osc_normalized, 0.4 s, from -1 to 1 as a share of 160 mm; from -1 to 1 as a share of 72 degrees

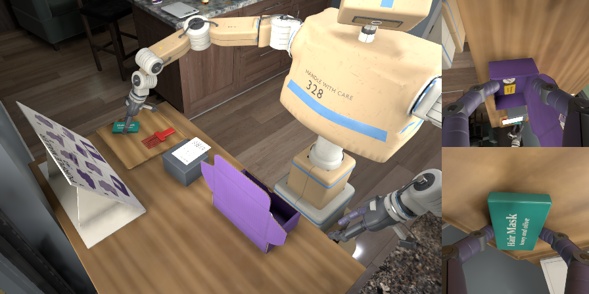R 536 -591 20, 38 -28 -88, 59 81 0, 53, tips 0 -33 146, 0 36 146. L 387 252 175, 23 -45 -86, 97 14 19, 40, tips 0 28 146, 0 -28 147. Base. Camera 851 359 830, -46 -54 -71, -76 65 1

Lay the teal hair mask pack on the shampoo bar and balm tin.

[-0.054, 0.165, 0.371, 0.001, 0.001, 0.098, 0.40, 0.000, 0.007, -0.003, 0.000, 0.000, 0.000, 0.003, -0.002, -0.001, 0.000, 0.000, 0.000, 0.37, 0.000, 0.000, 0.000, 0.000, 0.000, 0.000, 0.000, 0.000, 0.000]
